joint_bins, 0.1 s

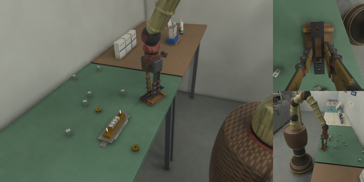R joints 3 18 37 92 0 33 -92, 572 -27 49, 0 0 -100, -100 2 0, 29. Torso joints 263. Base. Camera 5 574 618, 62 -54 -57, -69 -72 -7

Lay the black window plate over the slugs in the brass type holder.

120 123 126 130 128 131 129 45 128 128 128 128
